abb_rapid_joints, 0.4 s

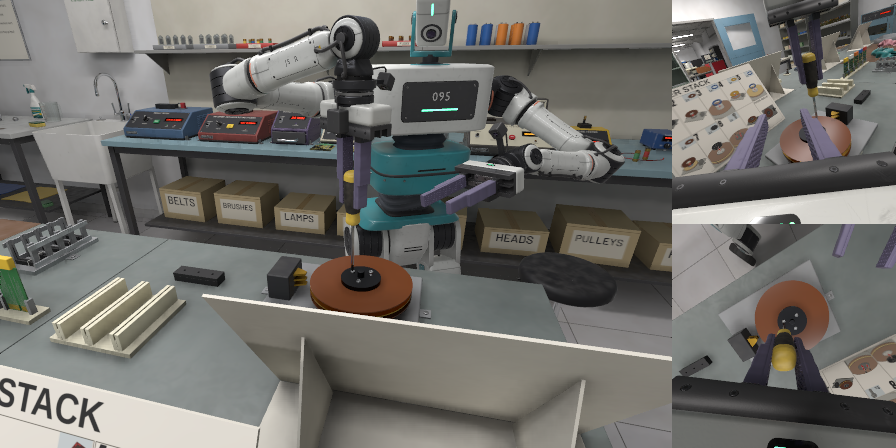R joints 106 59 -86 103 103 -106 110, 433 -304 226, -1 0 -100, 90 43 0, 29. L joints 58 31 -74 116 -143 22 22, 451 -141 209, 35 -92 -16, -94 -34 -9, 52. Torso joints 386. Base. Camera 1046 -474 463, -89 20 -41, 22 97 -1
T_ROB_R: MoveAbsJ [105.9,59.0,-85.7,102.8,102.5,-105.7,110.4], vmax, fine, tool0;
T_ROB_R: g_MoveTo 28.5;
T_ROB_L: MoveAbsJ [57.5,31.0,-73.9,116.3,-143.2,21.7,21.9], vmax, fine, tool0;
T_ROB_L: g_MoveTo 51.9;
Set_torso [386.3];
Set_base [0.0,0.0,0.0];

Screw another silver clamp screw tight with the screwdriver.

T_ROB_R: MoveAbsJ [104.5,58.3,-84.7,102.6,101.4,-106.2,69.9], vmax, fine, tool0;
T_ROB_R: g_MoveTo 19.1;
T_ROB_L: MoveAbsJ [57.7,31.0,-74.0,116.2,-143.0,21.6,21.9], vmax, fine, tool0;
